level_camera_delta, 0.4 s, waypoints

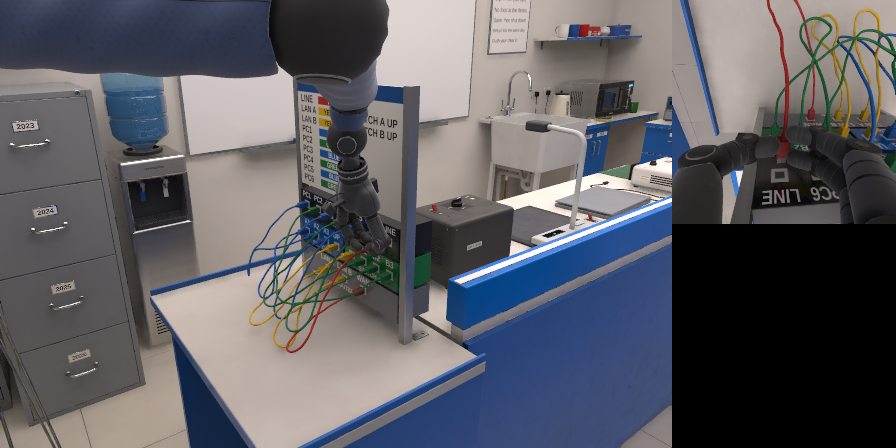R 56 423 1004, 15 96 23, -56 -11 82, 6, tips 0 -16 159, 15 11 162, -15 14 162. Base. Camera 1464, -1 34 94, 100 2 0

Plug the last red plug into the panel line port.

R500500500500500500494t500520487i500482489m500481489 B500500500
